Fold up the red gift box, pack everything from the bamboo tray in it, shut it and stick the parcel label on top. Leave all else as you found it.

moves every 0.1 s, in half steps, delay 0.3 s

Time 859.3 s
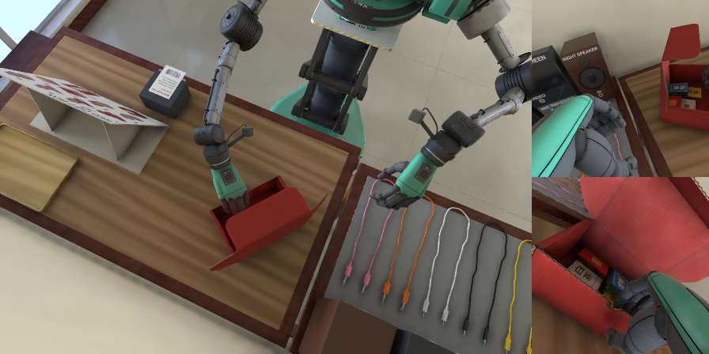C570 R488726314504597478547479414029t515525624i521569626m504569625r488569621l472571609e490676425 L579689313463593510538505592043t515482624i521425625m504424625r488423622l472421609e673670377

R500498498506500504500t500504500i500496500m500495500r500495500l500494500
R500496498506500502500i500496500m500495500r500495500l500494500
R500498500506500502500t500503500i500495500m500495500r500495500l500494500
R500496500506500504500t500504500i500495500m500495500r500495500l500494500
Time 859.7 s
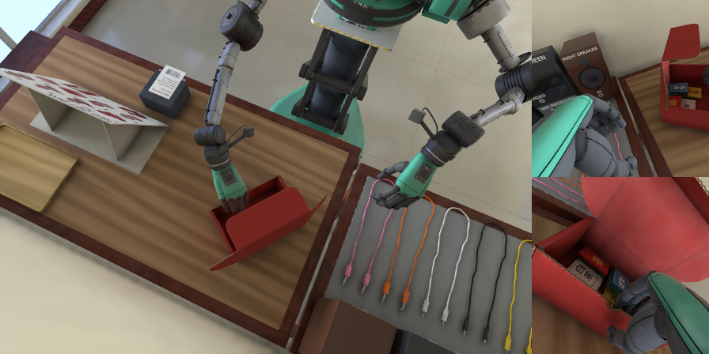C570 R488726314502598480548482414019t515529624i521562625m504564625r488564622l472566609e490675424 L579689313463593510538505592043t515482624i521425625m504424625r488423622l472421609e673670377

Ri500495500m500495500r500495500l500494500
R500496500502500502500t499504500i500495500m500495500r500495500l501494500
R500500500t499504500i500495500m500495500r500495500
Rt500504500m500496500r500496500
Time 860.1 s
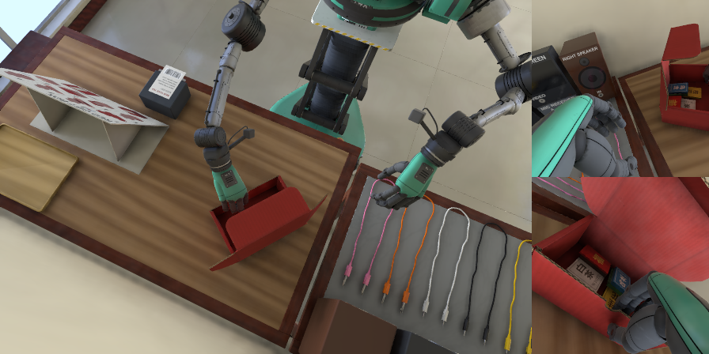C570 R488725314500599484548486413010t516532624i521557625m504558625r488558622l472559610e492673422 L579689313463593510538505592043t515482624i521425625m504424625r488423622l472421609e673670377

Rt501506498i500497498m500499499r500495500l500497500
Rt502516494i499493496m500498498
R506500506500506500500t503527487i499488493m500495496r501496498
R518498518500518500500t503528487i499487494m500494497r501494497l501498499e459522541
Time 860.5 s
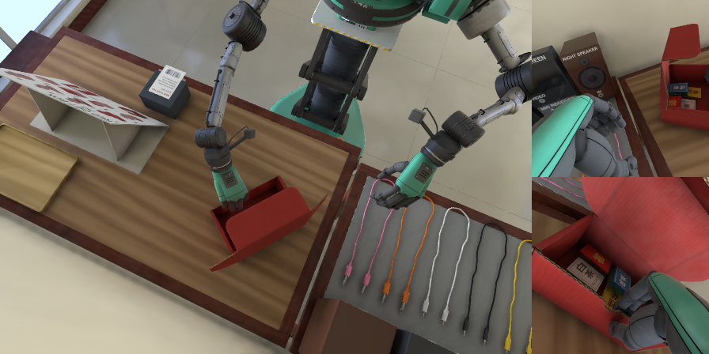C570 R488725314500599485548487413001t515535625i521552626m504552625r488552622l473553610e492672422 L579689313463593510538505592043t515482624i521425625m504424625r488423622l472421609e673670377

R527498527500526500500t503528487i499486494m501494497l501497499
R533500533500530500500t503526488m501494497r501496498 L500498502
R535500531500530500500i501484493r501496498
R537500529500530500500
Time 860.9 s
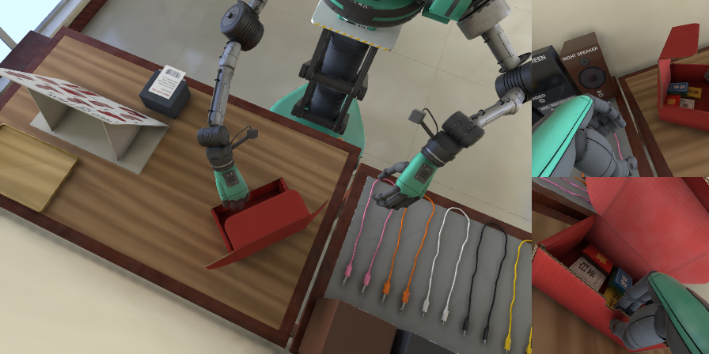C570 R489725315498599486544488411000t515539623i520551624m504551624r488550622l472551610e489675425 L579689313463593510538505593043t515482624i521425625m504424625r488423622l472421609e674670377

R537498527500530498500r500497499
R535498527500532498500
R535498527500532500500
R535498525500530500500
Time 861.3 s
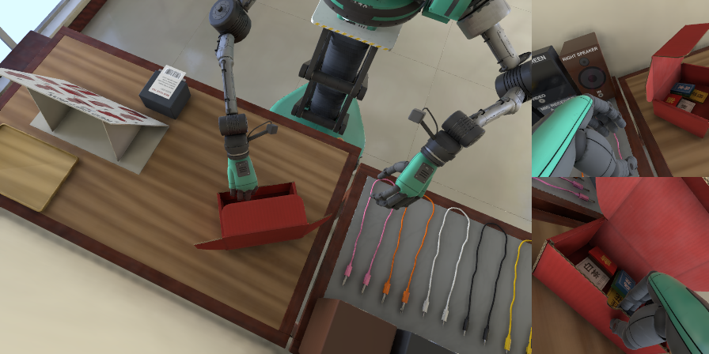C570 R496725321495599486525488404000t515539623i517551625m505551624r488549621l473549609e481678435 L579689313463593510538505592043t515482624i521425625m504424625r488423622l472421609e674669377

R537498523500530500500
R537498523500530500500
R537500521500532500500e512512496
R537500521500532500500
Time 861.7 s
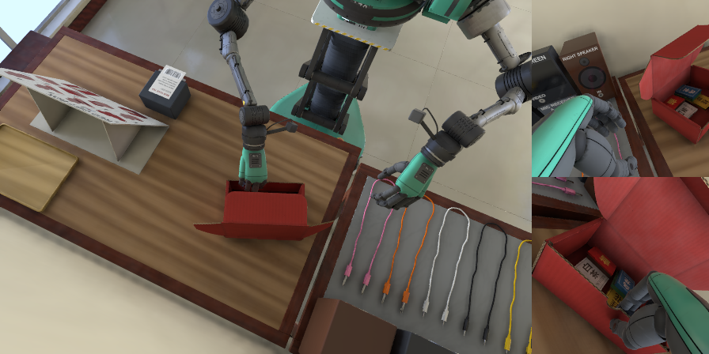C570 R501725326493599487507487401000t515539623i517551625m505551624r487549622l473549609e480682439 L579689313463593510538505592043t515482624i521425625m504424625r488423622l472421609e674669377

R538498519500532500500
R538498519502530500500t502526488i502483492r501496498l499499500
R538498519502530500500
R538498519500532500500i501484492
